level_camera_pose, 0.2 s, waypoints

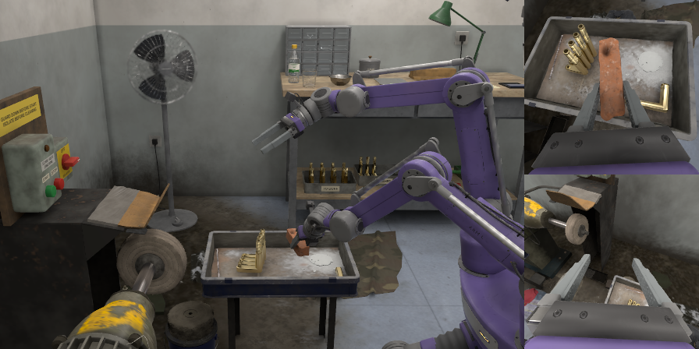R -5 431 1429, -82 51 -26, -30 0 95, 80. L 128 806 1497, -22 73 64, 96 5 27, 40. Camera 971, 0 34 94, 100 0 0
R499608607418551474470500595080 L532702624478573564596505527040

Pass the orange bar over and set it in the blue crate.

R492603607416550477473500596080 L532710634472573562592502540030
